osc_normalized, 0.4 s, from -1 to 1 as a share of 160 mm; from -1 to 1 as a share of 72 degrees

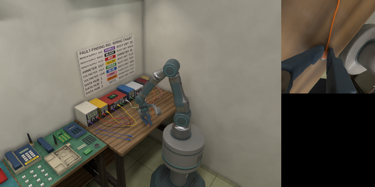R 277 93 11, -32 -11 -94, -89 -32 34, 14. Base. Camera -512 1146 1087, 56 -66 -51, -77 -64 -1

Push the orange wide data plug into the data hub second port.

[0.058, -0.055, 0.323, -0.001, 0.002, -0.028, 0.78, 0.000, 0.000, 0.000]
